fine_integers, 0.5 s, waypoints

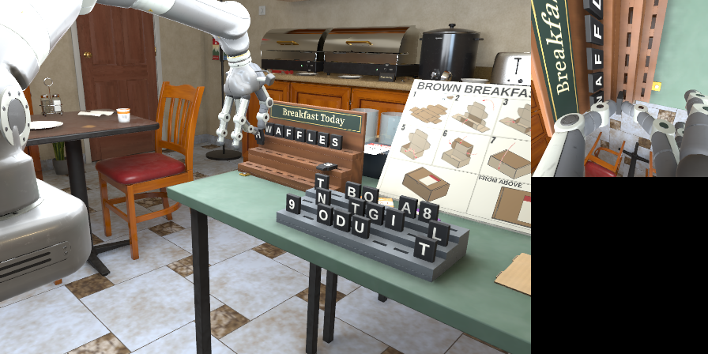R 799 221 129, 33 -3 -94, -94 7 -33, 6, tips 0 -17 176, 30 111 168, 0 13 178, -30 111 168. Base. Camera -73 -571 340, 72 63 -29, 66 -75 1
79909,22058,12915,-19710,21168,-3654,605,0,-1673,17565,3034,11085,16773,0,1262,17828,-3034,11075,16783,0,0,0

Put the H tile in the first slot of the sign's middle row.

80282,22187,12215,-19801,21081,-3610,0,0,-1409,17473,3034,11101,16739,0,905,17636,-3034,11091,16749,22,1,-8
